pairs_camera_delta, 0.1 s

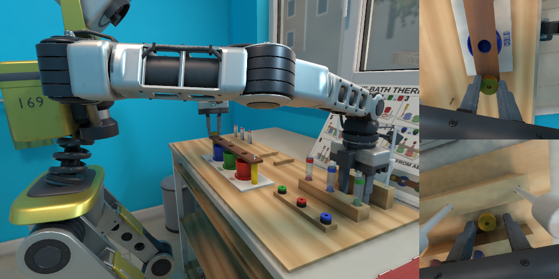R 339 130 566, 5 96 26, 33 23 -91, 44. L 18 -30 921, 5 96 26, -100 6 -1, 25. Base. Camera 325, -5 -96 -26

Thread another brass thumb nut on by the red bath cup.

R: position x=+0 y=+5 z=+1 | L: position x=+0 y=+2 z=+0 grip=-10 | base forward=+0 left=+0 turn_left=+0.0
